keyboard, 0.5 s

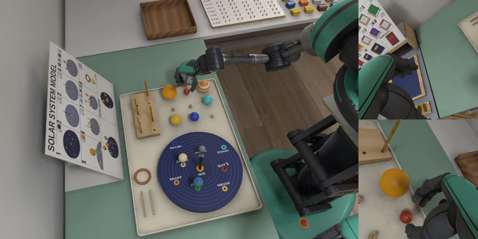R 13 850 705, 0 100 0, -74 0 67, 37, tips 15 21 124, 24 73 125, 7 73 125, -10 40 66, -21 39 59. L 294 591 111, 0 100 0, 94 0 35, 96, tips 15 12 123, 21 -106 124, 4 -106 125, -12 -107 122, -28 -104 102. Base. Camera 911, -1 84 54, 100 2 0

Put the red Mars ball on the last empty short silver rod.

R> f26 x9 thumb 0 4 0 index 0 -5 0 middle 0 -4 0
